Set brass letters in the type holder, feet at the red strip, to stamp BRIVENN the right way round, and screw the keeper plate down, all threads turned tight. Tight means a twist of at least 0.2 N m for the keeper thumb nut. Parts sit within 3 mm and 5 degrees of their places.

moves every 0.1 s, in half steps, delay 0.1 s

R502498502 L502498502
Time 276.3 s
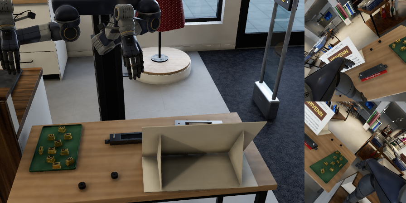C532 R363652558500600500527500404096t515488623i521606624m504606625r487607622l472604602e325652631 L476661561500600500473500596096t515512623i521394624m504394625r487393622l472396602e441661635

B502502499
B507508497
L503500503 B513516494
B520524490
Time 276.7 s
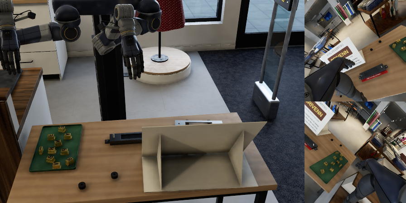C532 R363652558500600500527500404096t515488623i521606624m504606625r487607622l472604602e326652631 L476661560501600500473500596096t515512623i521394624m504394625r487393622l472396602e443661634

B526530487
B531536485
B536541483
B540545481
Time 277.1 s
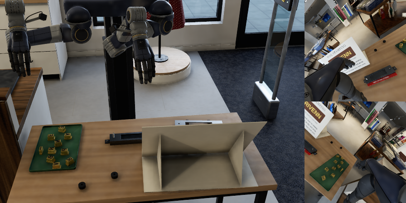C532 R375652553500600500523500403096t515488623i521606624m504606625r487607622l472604602e339652628 L487661552500600500477500597096t515512623i521394624m504394625r487393622l472396602e456661627

B542548480
B543550480
B543550479
B542549479
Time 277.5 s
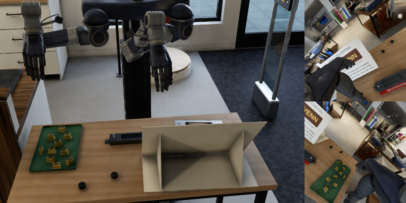C532 R391652545500600500517500401096t515488623i521606624m504606625r487607622l472604602e361652622 L504661537501600500483500599096t515512623i521394624m504394625r487393622l472396602e477661614

B541547480
B538544482
B534539484
B529534486
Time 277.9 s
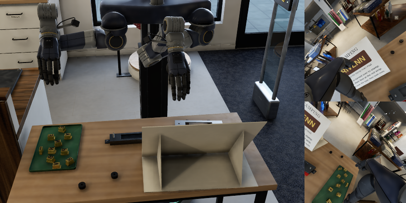C532 R408652536500600500511500401096t515488623i521606624m504606625r487607622l472604602e382652615 L519661521500600500489500599096t515512623i521394624m504394625r487393622l472396602e497661600

B524528488
B518521491
R500498506 B511513495
B505505498
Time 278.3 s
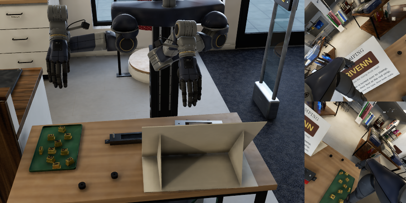C532 R418652530500600500507500400096t515488623i521606624m504606625r487607622l472604602e394652610 L529661510500600500493500600096t515512623i521394624m504394625r487393622l472396602e509661590

hold
hold
hold
hold
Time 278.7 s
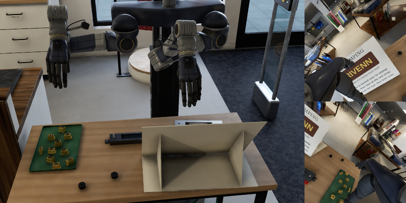C532 R417652530500600500507500400096t515488623i521606624m504606625r487607622l472604602e395652610 L528661510501600500493500600096t515512623i521394624m504394625r487393622l472396602e510661589

hold
hold
hold
hold
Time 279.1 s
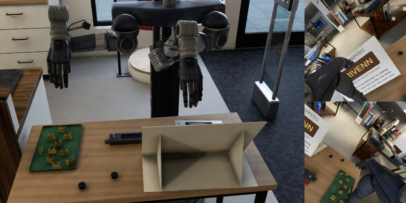C532 R418652529500600500507500400096t515488623i521606624m504606625r487607622l472604602e395652609 L529661510500600500493500600096t515512623i521394624m504394625r487393622l472396602e510661589

R502494502 L502496502
R504484502e500486498 L504484502e500484500
R504468502e500470500 L504468502e500468500
R504454504e500458498 L502454504e500458500
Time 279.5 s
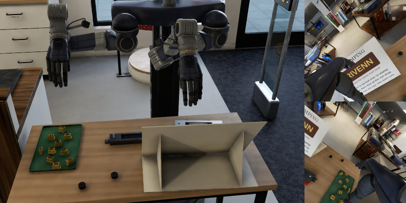C532 R418649529500600500507500400096t515488623i521606624m504606625r487607622l472604602e395651609 L529658510501600500493500600096t515512623i521394624m504394625r487393622l472396602e510659589

R502446504e500452496 L502448504e502452496
R502448502e500452496 L502448502e502452496
R502452502e500456498 L502452502e502454498
R502456502e500458498 L502456502e500456500
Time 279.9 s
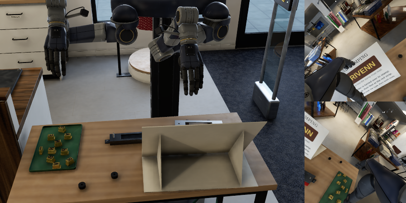C532 R418638530500600500507500400096t515488623i521606624m504606625r487607622l472604602e396640609 L529647510501600500493500600096t515512623i521394624m504394625r487393622l472396602e510649588

R502464502e500464502 L502464502e500462502
R504478504e500476502 L502480502e500476502
hold
hold
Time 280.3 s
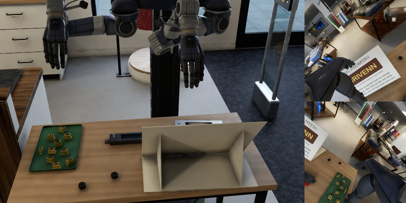C532 R418632530500600500507500400096t515488623i521606624m504606625r487607622l472604602e395632609 L529641510501600500493500600096t515512623i521394624m504394625r487393622l472396602e510641589

hold
hold
L504498504
Rm500499500
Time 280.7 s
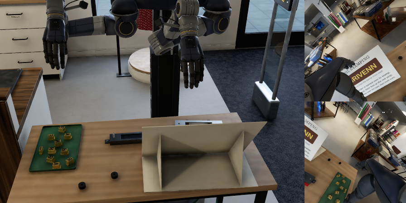C532 R418632530500600500507500400096t515488623i521606624m504606625r487607622l472604602e395633609 L529642509501600500493500600096t515512623i521394624m504394625r487393622l472396602e510641589

Ri498500500m500485500r500492501l500499501
R502498502i496500500m500453485r500462496l502480507
Ri495500500m501445465r502437471l505448498 L502498502
Rm502458453r502446450l507438471
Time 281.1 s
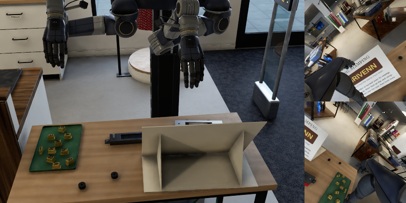C532 R418632530500600500507500400086t515488623i518605624m504573619r487581621l473592608e395633609 L529642510501600500493500600096t515512623i521394624m504394625r487393622l472396602e510641589

Ri498500500m502482464r502474451l505459452
Rr501495473l502486464
Rl500499485
Rr501500498l501500498
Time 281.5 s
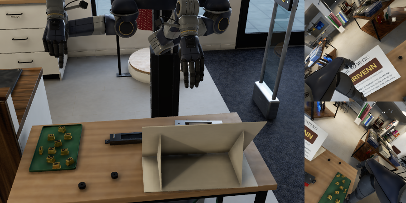C532 R418632530500600500507500400072t515488623i516605624m506543575r490540568l478538564e395633609 L529641510501600500493500600096t515512623i521394624m504394625r487393622l472396602e510641589

R500504502500504500500t500508501i500492501r500501498l501501496 L506504504
R496514498500514500500t500512501i500489501 L510512508
R488534494500530500500t500513501i500487501 L520528514
R478556488500548500500t500513500i500487500l500500499 L534544520
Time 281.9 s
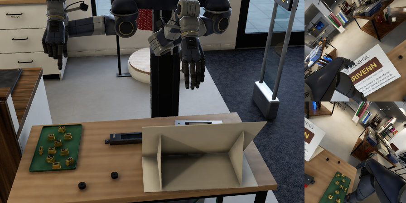C532 R417635529500600500499500400058t515497624i516596625m506543575r490541566l479539560e395633609 L530644510501600500493500600096t515512623i521394624m504394625r487393622l472396602e510642589

R470574482500564502500t500513500i500486500e500520510 L546560527
R466588478500576502500t500513500i500487500e502520498 L554574533
R462598476498584502500t500512500i500487500e504524484 L560582537
R462602474498588502500t500511500i500490500e508524462 L562586537
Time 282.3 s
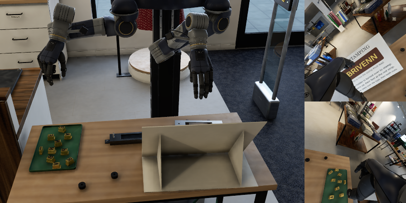C532 R410653524501600501450501414034t515512624i516579625m506543575r490541566l479539560e396638611 L540658516500600500493500600096t515512623i521394624m504394625r487393622l472396602e511653593

R460602474500590502500t500508500i500495500e513526446 L562588537
R458602471500590502500t500502500i500497500e519530434 L560590535
R462606474500584502500t500502500i499499500e525538432 L552594531500500502500
R466610478500576502500t500506499i500492499m500500499r500500499l500500499e529544438 L538598524
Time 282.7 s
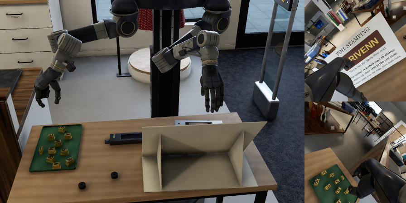C532 R400676518501600500407501464022t515521624i516572625m506543575r490541566l479539560e398644601 L553678524500600500493500600096t515512623i521394624m504394625r487393622l472396602e515668599

R474614484500558502500t500502500i500499500m500501500r500499500e531550452 L524596516
R484618492500536502500t500508499i501492499m500500499r500500499e528554472 L514590510
R492614498500520500500t500498500i500503500m500500501r500500501e524552488 L506574506
R498604502e520546496 L502552504
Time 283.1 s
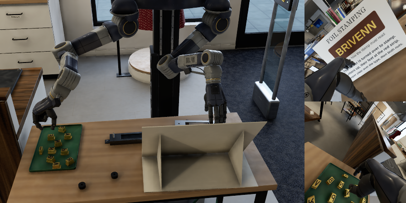C532 R395699514500600500400500500016t515525624i516568625m506544574r490540565l478539559e404655591 L558697526500600500493500600096t515512623i521394624m504394625r487393622l472396602e521681609

R502586502l500500501e516536500 L502532502
R504562502 L502516502
R502538502 L502506502
R502518502
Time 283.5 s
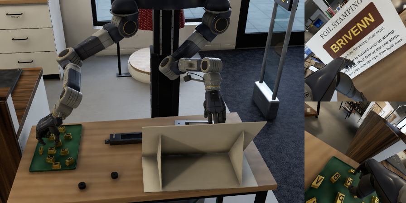C532 R395719514500600500400500503019t515523624i516571625m506543575r490540566l478539560e408663591 L558706527500600500493500600096t515512623i521394624m504394625r487393622l472396602e523685613

R502506502
R502500502
hold
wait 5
R504494504 L504498504
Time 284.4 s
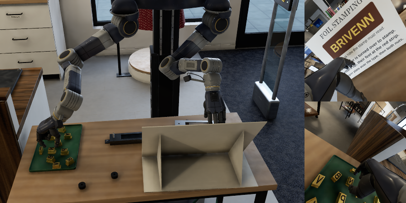C532 R395721514500600500400500503019t515523624i516571625m506543575r490540566l478539560e409665591 L558706527500600500493500600096t515512623i521394624m504394625r487393622l472396602e524685614

hold
hold
hold
R500512504500502502500
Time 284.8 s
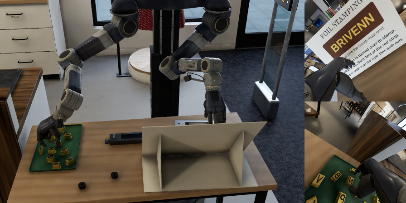C532 R395721514500600500400500503019t515523624i516571625m506543575r490540566l478539560e409665591 L558705527500600500493500600096t515512623i521394624m504394625r487393622l472396602e524685614

R502526504
R504526502
R502520502
hold
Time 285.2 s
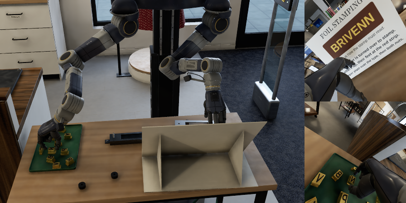C532 R395725515500600500400500504019t515523624i516571625m506543575r490540566l478539560e410667591 L558706527500600500493500600096t515512623i521394624m504394625r487393622l472396602e524685613

R502500504498500500500
R502498502
hold
R502498502t500503500i500498500
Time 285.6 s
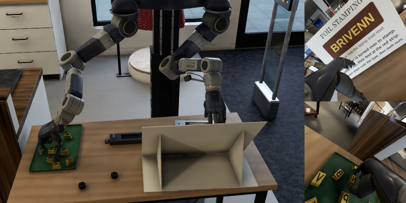C532 R395727515500600500400500504019t515523624i516571625m506543575r490540566l478539560e410667592 L558706527500600500493500600096t515512623i521394624m504394625r487393622l472396602e524685614

Rt500504500i500497500
hold
Rt500503500i500497500
Rt500503500i500497500
hold
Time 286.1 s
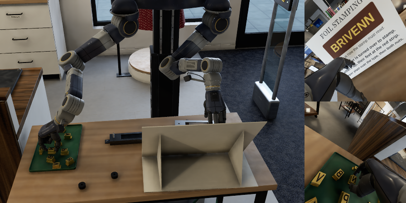C532 R395727515500600500400500504014t515527624i516567625m506543575r490540566l478539560e410667592 L558706527500600500493500600096t515512623i521394624m504394625r487393622l472396602e524685614

Rt500503500i500497500
Rt500498500i500497500
Rt500502500i500499500m500500499
Rt500508498i500494498m500500497r500500498l501500498
Rt501513497i501489497r500500497
Rt501513496i501488496m500500497l501501497
Rt501513496i502487496m500500497r500500497l501500497
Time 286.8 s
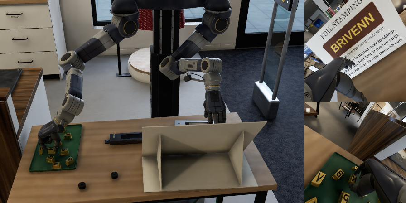C532 R395727515500600500400500504010t515529624i515565625m506543572r490540565l479539558e410667592 L558706527500600500493500600096t515512623i521394624m504394625r487393622l472396602e524685614

Rm500500497r500500497l501500497
Rt501513497m500500497r500500497l500500498
Rm500500497r500500497l500500498
hold
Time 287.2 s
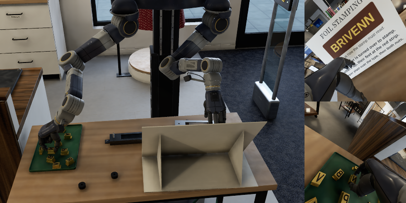C532 R395727515500600500400500504010t515529624i516564625m507544569r490540561l479539555e410667592 L558706527500600500493500600096t515512623i521394624m504394625r487393622l472396602e524685614

R502496502m500500497r500501497l500501498
R502486502
R502470502m500500497r500501498l500501498e492484496
R508444504500496500500e486474500
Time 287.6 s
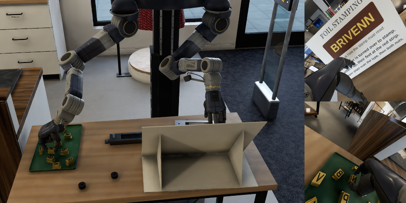C532 R395726515500600500400500504010t515529624i516564625m507544566r490541558l479540553e410667592 L558706527500600500493500600096t515512623i521394624m504394625r487393622l472396602e524685614

R518426506500492500500m500501498r500501499l500501499e484472504
R546430513500478500500e484480514
R576446519500462500500e486488522
R600466523500450500500r499501499l500501499e488496526
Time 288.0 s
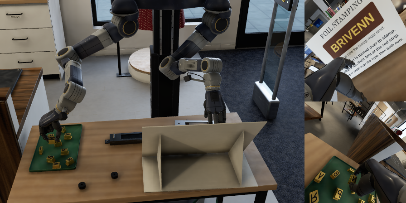C532 R398714515500600500400500499010t515529624i515564625m507544563r490541557l478541552e406662593 L558706527500600500493500600096t515512623i521394624m504394625r487393622l472396602e524685614

R614484527500444500500e492504526
R622494530500440500500e496506520
R624498530500440500500e498504512
R624498528500438498500e500502504
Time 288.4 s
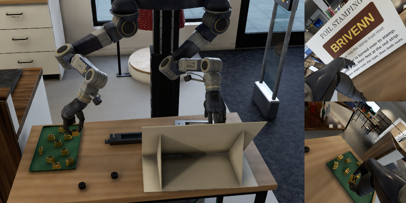C532 R424708521499600499411499455010t515529624i515564625m507545563r490542556l478542551e404662599 L558705527500600500493500600096t515512623i521394624m504394625r487393622l472396602e524685613

R622498528500438498500e502500496
R624500530500438498500e504498486
R624500530500438498500e506496476
R624498528500440500500e510498464
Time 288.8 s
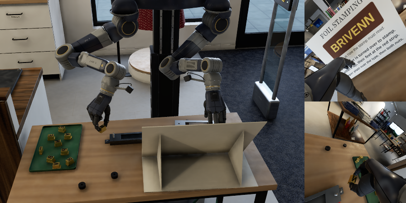C532 R451708527500600499441499419010t515529624i515564625m507545563r490542556l478542551e405662598 L558706527500600500493500600096t515512623i521394624m504394625r487393622l472396602e524685613

R622498528500440500500e517498456
R620504529500440498500e519498456
R612514527500444498500e523502456
R588530521500456498500e522510468
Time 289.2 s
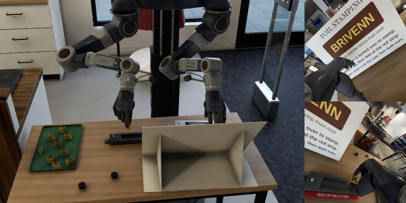C532 R478708533500600499484499401010t515529624i515564625m507545563r490542556l478542551e408661589 L558706527500600500493500600096t515512623i521394624m504394625r487393622l472396602e524685613

R558544515500472498500e518516484
R530546508500484498500e510516498
R514538504e506514504
R504524502
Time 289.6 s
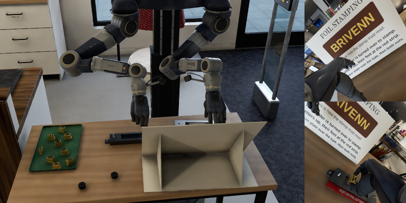C532 R491717536501600499508499400010t515529624i515564625m507545563r490542556l478542551e412664584 L558706527500600500493500600096t515512623i521394624m504394625r487393622l472396602e524685614

R502512502
hold
hold
hold
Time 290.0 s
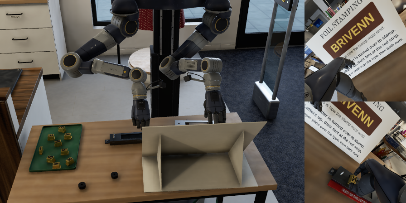C532 R492721537502600499509499400010t515529624i515564625m507545563r490542556l478542551e413666585 L558706527500600500493500600096t515512623i521394624m504394625r487393622l472396602e524685614

R500498502
hold
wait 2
R504498500500498502500
R506500500
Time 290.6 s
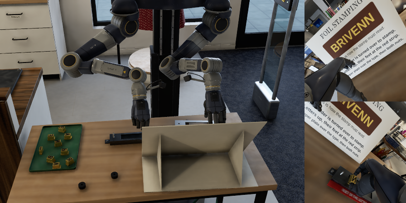C532 R492721537502600499509499400010t515529624i515564625m507545563r490542556l478542551e413666585 L558706527500600500493500600096t515512623i521394624m504394625r487393622l472396602e524685614

R504502500
hold
R500504502
R502506502
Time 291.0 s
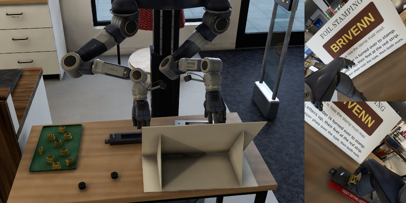C532 R492721536501600500510499400010t515529624i515564625m507545563r490542556l478542551e413666584 L558706527500600500493500600096t515512623i521394624m504394625r487393622l472396602e524685614

R504506502
R506504504
R506502502
R504502502
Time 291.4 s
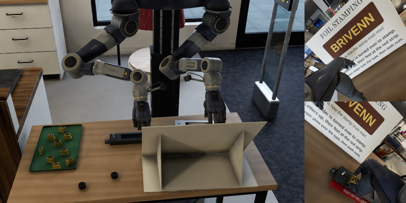C532 R493723536501600500510499400010t515529624i516564625m507545563r490542556l478542551e414667584 L558706527500600500493500600096t515512623i521394624m504394625r487393622l472396602e524685614

R502502502
hold
hold
R502500502t500510497i501491498
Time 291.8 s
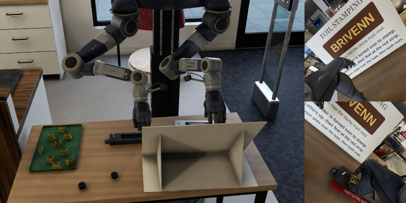C532 R493724536501600500510499400010t515529624i516564625m507545563r490542556l478542551e414667584 L558706527500600500493500600096t515512623i521394624m504394625r487393622l472396602e524685614

Rt500503499i500497499
Rt500499500i500501500
Rt500498500i500502500
Rt500497500i500503500
Rt500496500i500503500
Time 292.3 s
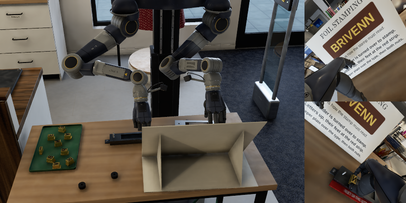C532 R493724536501600500510499400013t515527624i515566625m507545563r490542556l478542551e414667584 L558706527500600500493500600096t515512623i521394624m504394625r487393622l472396602e524685614

Rt500496500m500500501
Rm500499505r500498503l500499501
Ri500501500m500499506r500497503l501497503
Rm500500506r500499506l500498503
